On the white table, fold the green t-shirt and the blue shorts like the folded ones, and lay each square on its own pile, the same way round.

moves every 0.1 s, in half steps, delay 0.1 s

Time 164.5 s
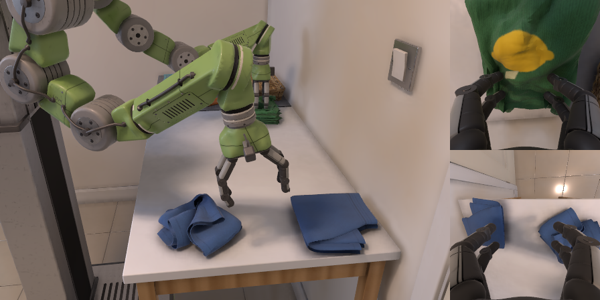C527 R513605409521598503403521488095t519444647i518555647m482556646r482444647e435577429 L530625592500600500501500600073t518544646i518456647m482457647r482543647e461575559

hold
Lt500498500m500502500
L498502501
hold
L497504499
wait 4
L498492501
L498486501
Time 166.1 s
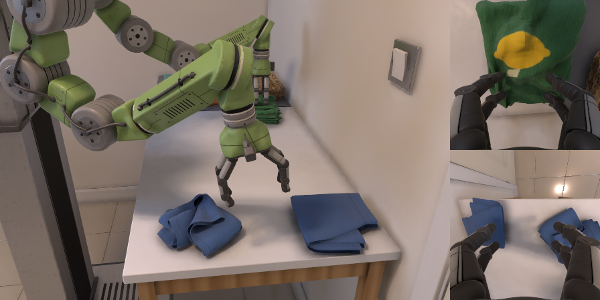C527 R514605409521598502403521488095t519444647i518555647m482556646r482444647e435577429 L530620592500600500501500600068t518541646i518457646m482459646r482542646e461574559

L493472500501500497500t500513500i500488500m500487500r500512500
L490472499501500494500r500509500
L486472500501500494500
L483472499500500493500
L478474500502500492500
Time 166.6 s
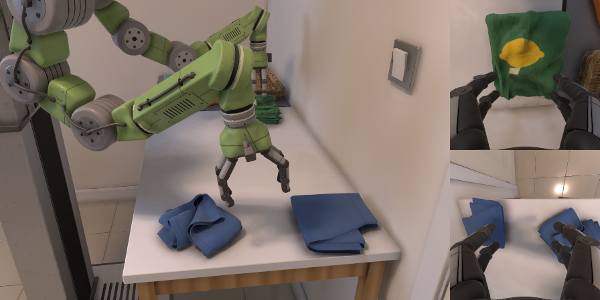C527 R514605409521598502403521488095t519444647i518555647m482556646r482444647e435577429 L528612592505600501501499600093t518555647i518445646m482446646r482554646e459574559

L476476499502500492500
L474476501500500493500
L474478501500500493500
L473482499501500494500
L471484500501500494500
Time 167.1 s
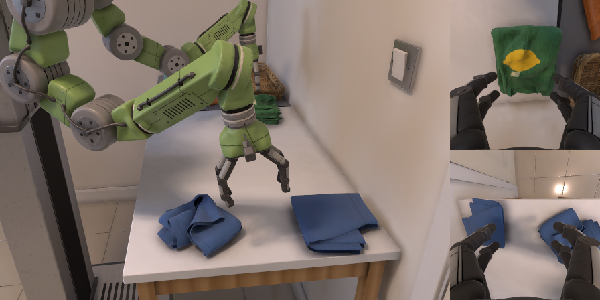C527 R514605409521598502403521488095t519444647i518555647m482556646r482444647e435577429 L521606592513599502501498600094t518555647i518445646m482445646r482555646e453577558

L474484501501500494500
L476488499499500496500
L480490499499500496500
L488494501
hold
